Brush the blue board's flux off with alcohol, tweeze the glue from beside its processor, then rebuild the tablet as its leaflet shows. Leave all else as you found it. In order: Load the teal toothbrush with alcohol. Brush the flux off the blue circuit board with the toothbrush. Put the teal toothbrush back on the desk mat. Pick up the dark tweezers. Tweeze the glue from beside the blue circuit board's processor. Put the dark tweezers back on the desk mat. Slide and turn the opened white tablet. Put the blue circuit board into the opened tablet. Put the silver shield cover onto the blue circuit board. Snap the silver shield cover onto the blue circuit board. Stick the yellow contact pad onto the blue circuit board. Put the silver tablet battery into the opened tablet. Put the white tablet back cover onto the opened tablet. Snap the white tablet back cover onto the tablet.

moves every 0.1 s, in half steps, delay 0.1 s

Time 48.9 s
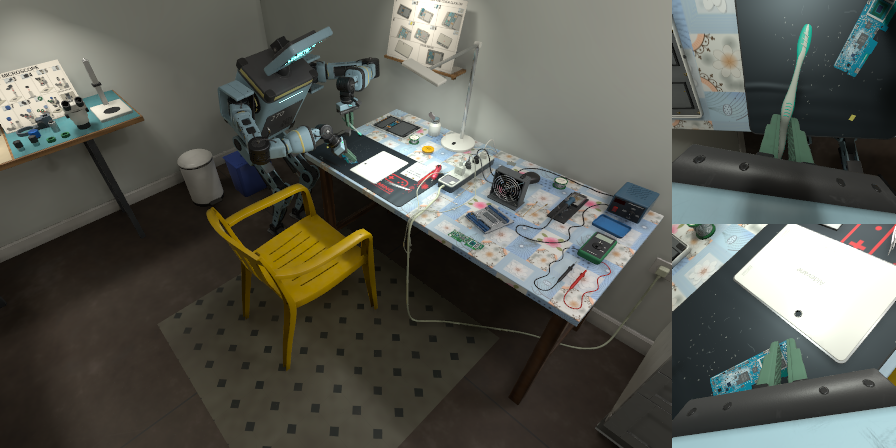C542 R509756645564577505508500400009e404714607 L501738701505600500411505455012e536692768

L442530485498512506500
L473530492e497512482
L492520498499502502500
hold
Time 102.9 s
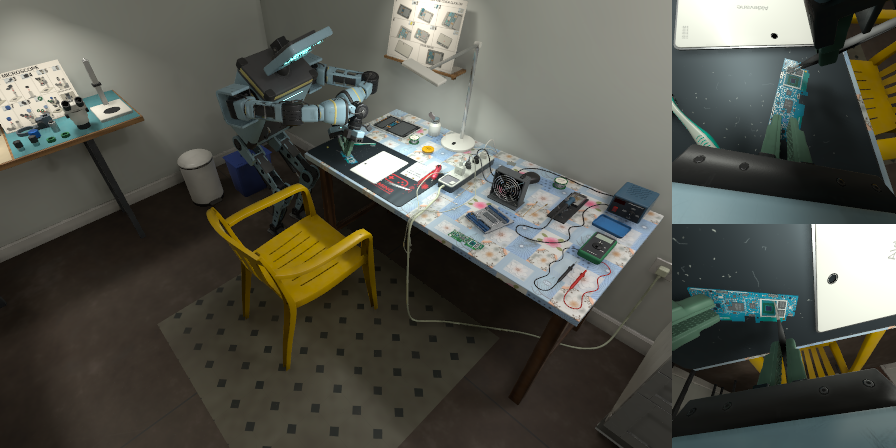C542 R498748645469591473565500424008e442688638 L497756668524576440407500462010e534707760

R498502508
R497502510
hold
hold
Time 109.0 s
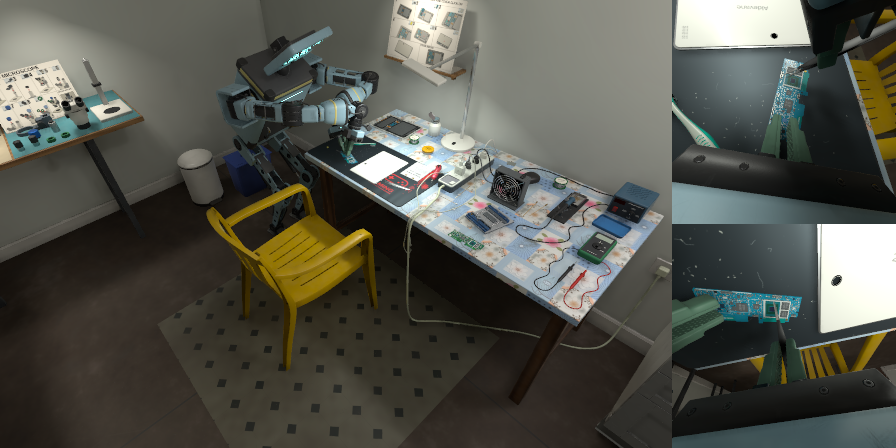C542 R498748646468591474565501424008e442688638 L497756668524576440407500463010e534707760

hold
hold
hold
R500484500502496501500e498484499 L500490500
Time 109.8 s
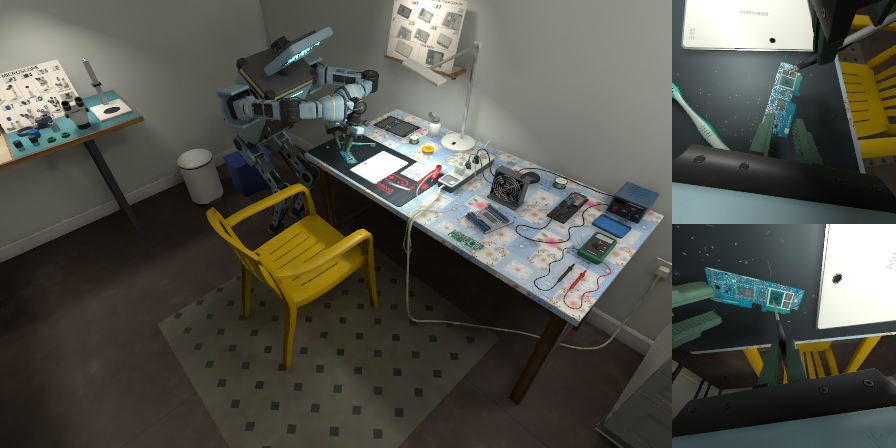C542 R496742646471593477576508436008e440683636 L492748669524578442410496457034e534704758

R471508506534444506500 L419462528504464528500
R472516509532444505500 L455478539506456531500
R473516507532444503500 L502490549509450532500
R473516507533444501500 L550500556510446530500
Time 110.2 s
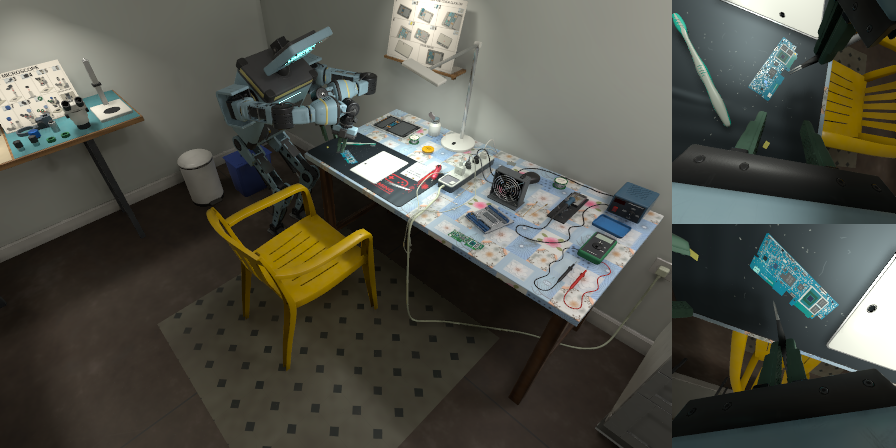C542 R490744647475596489594522476008e433685627 L480741677521585452428480433048e531703748

R473516507531442501500e470514468 L581508557509448528500
R472516509530442498500 L601512554510452524500
R472514509530442496500 L606516550508456521500
R473514507531442494500 L607516548508456521500
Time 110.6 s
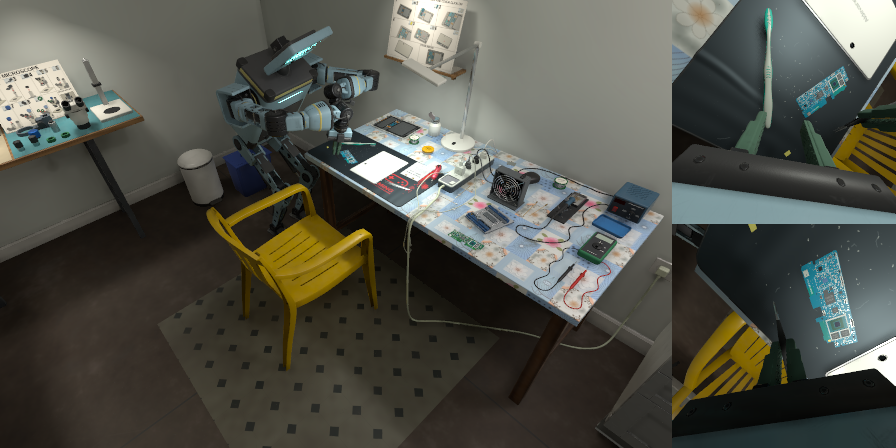C542 R484748649478597501595521524008e426688619 L498743689519592466463475411048e535705765

R471516506531444494500 L607516548509456519500
R471518506529444492500 L608514550509458519500
R475520507528446491500 L606514552507458519500e496492570
R482526505520460495500 L605512556508456517500
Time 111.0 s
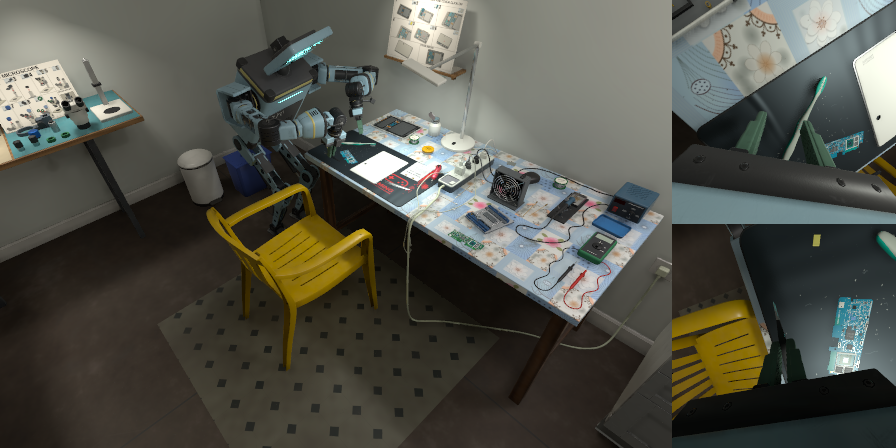C542 R478751650480597515576506564008e418695613 L522746699513596477498477403048e535706784

R489526503513478500500 L603510559510456517500
R496516501 L600508565510456515500
R498506499500498500500 L594506571511456514500
L587502580511454512500
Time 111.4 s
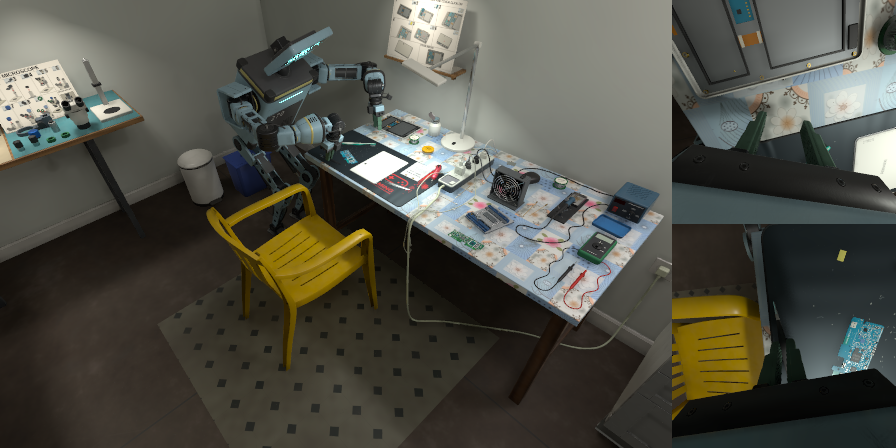C542 R476755650478596519566500575008e416700611 L544748713507599487532485406048e534705795

R500500500 L581498586514456510500e491484537
L570498583512460508500
L556502573510466507500
L535512550509476505500
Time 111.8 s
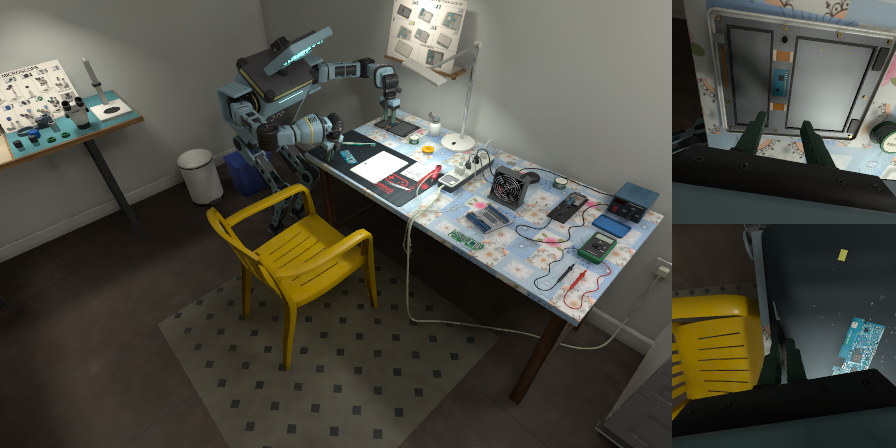C542 R476756650478596519566500575008e416700611 L560748731501600496561496421048e532702803

L519518526506488502500
L508514509
hold
hold
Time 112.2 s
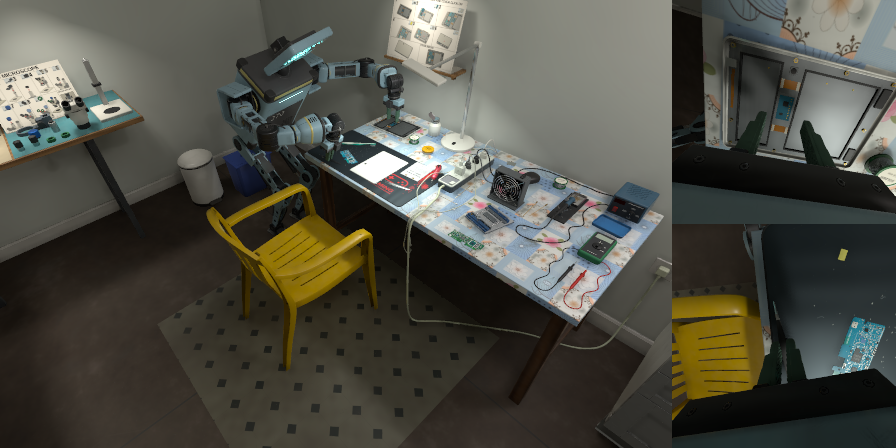C542 R476756650478596519566500575008e416700611 L564751736499600500567500426048e531703805

hold
R499506502502500499500
R499512502e500502500
Re500498500
R500502500
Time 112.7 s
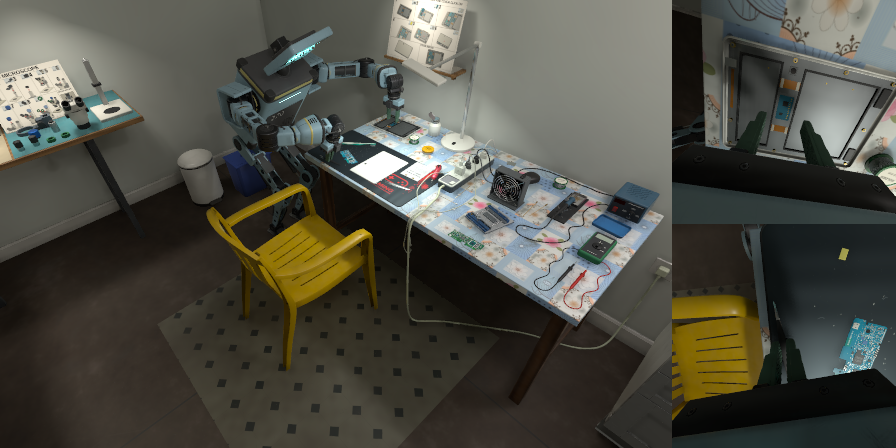C542 R476757651479596520566499575008e415700611 L564751736500600500567500426048e531703805

hold
hold
R500502500
R498504499498498501500
R499506498
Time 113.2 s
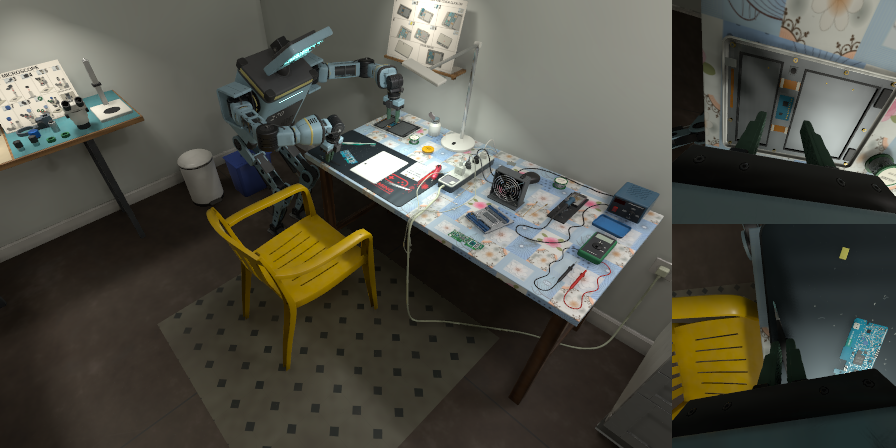C542 R476757651479596520566499575008e415700611 L564751736499600500567500426048e531703805

R501506498
R500506500500500500510
hold
hold
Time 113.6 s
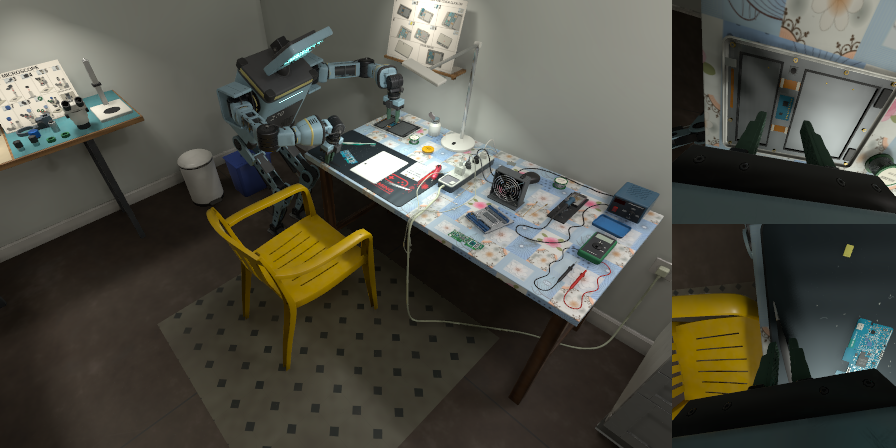C542 R476759650478596519565500576018e416701612 L564751736499600500567500426048e531703805

hold
R500498500
R500494500
R500490500
R500488500
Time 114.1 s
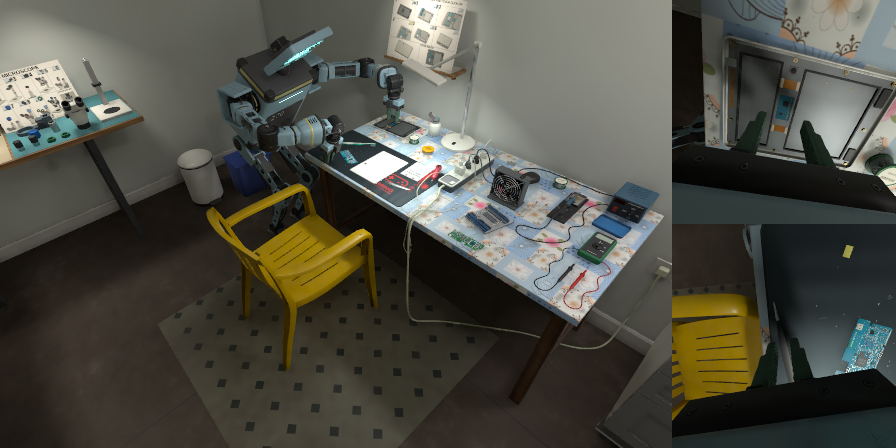C542 R476758650478596519565500576018e416700611 L564751736499600500567500426048e531703805

R500488500
R500488500
R500488500
R500488500
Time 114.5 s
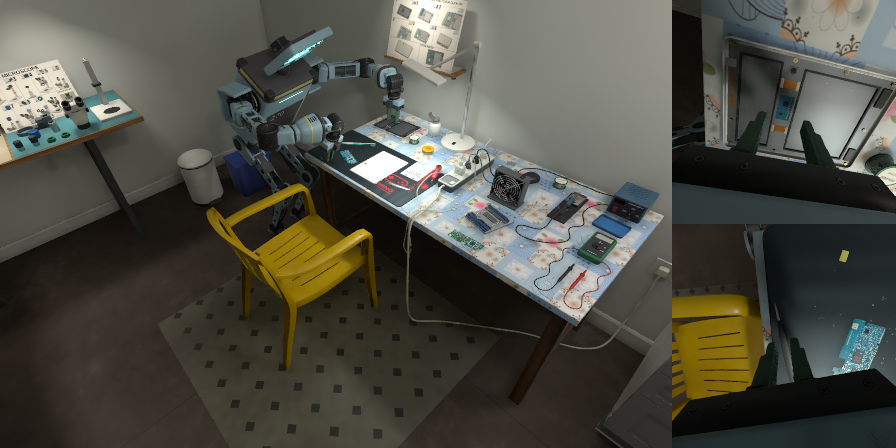C542 R476755650478596519565500576018e416699611 L564751736499600500567500426048e531703805

R500488500
R500488500
R500490500
R500490500
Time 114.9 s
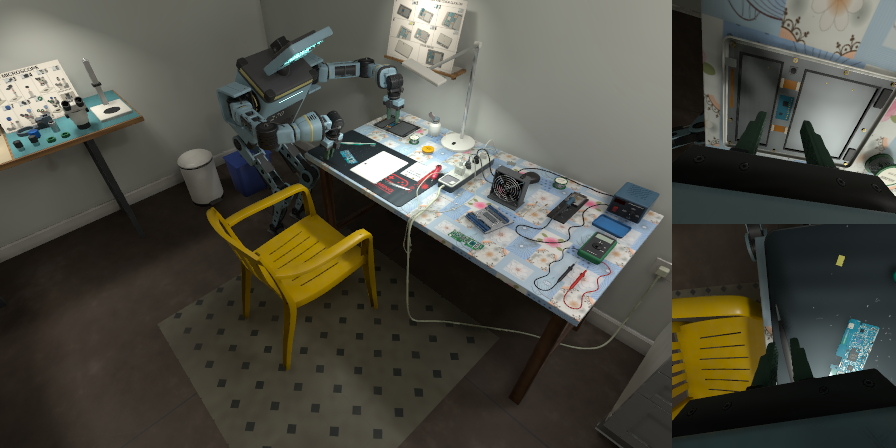C542 R476753650478596519565500576018e416698611 L564751736499600500567500426048e531703805

R500492500
hold
R500498500
hold
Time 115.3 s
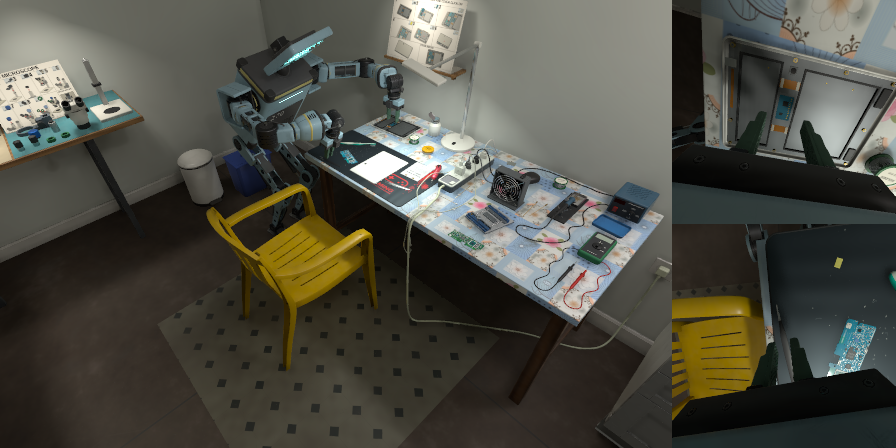C542 R476751650478596519565500576018e416697611 L564751736499600500567500426048e531703805

hold
L499512502500498500500
L499522502
L501526502
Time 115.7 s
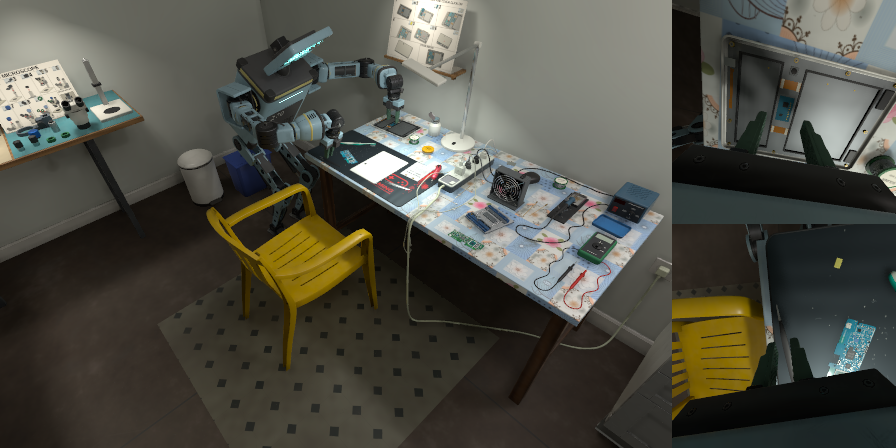C542 R476751650478596519565500576018e416697611 L564753736499600500568500426048e531703805

L502522501501498498500
L500514500
hold
hold
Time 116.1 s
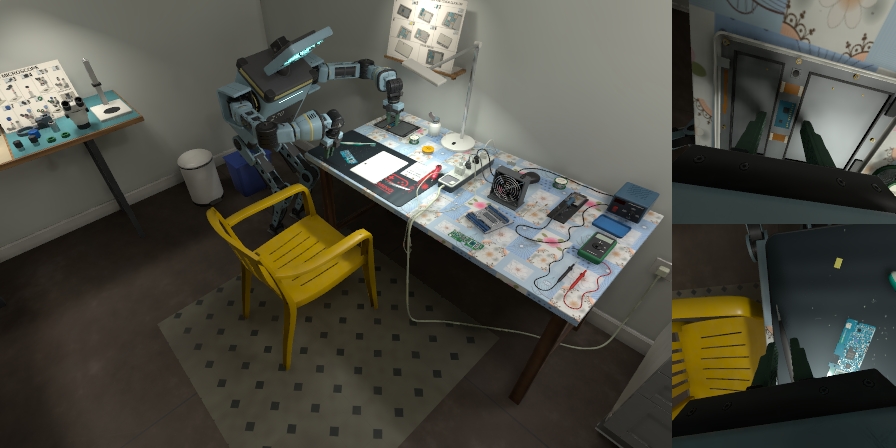C542 R476751650478596519565500576018e416697611 L564757736500600500568500427048e531705806

hold
L500502500
L500506500499502502500
L500510500
L500510500
L500508500
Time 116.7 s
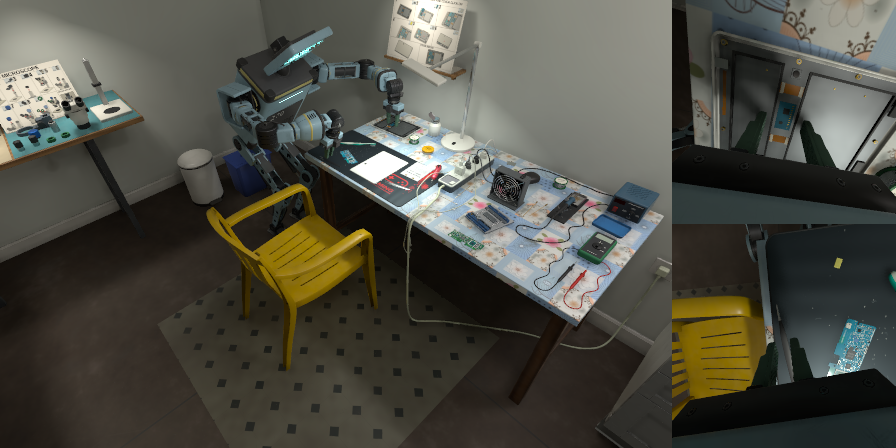C542 R476751651478596519565500576018e416697611 L564758736499600500568500426048e531705806

L500500500
hold
hold
L500500500
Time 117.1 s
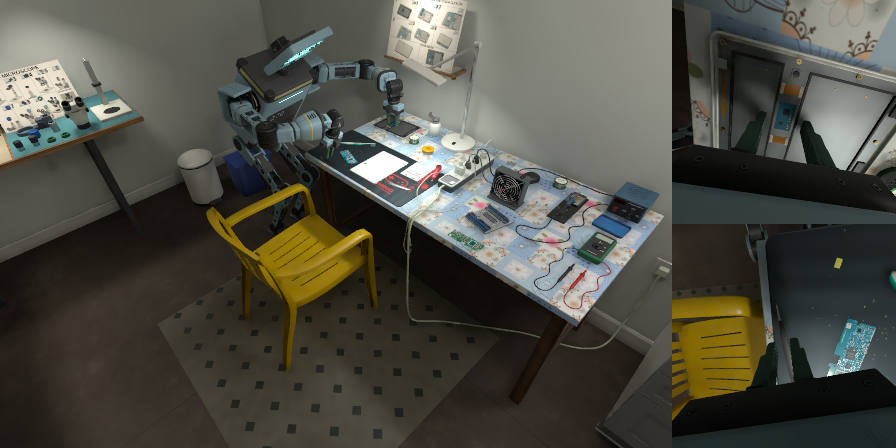C542 R476751650478596519565500576018e416697611 L564758736499600500568500426048e531705806

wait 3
L500502500500500500460
L500502500500500500460
L500502500500500500460
L500502500500500500466
hold
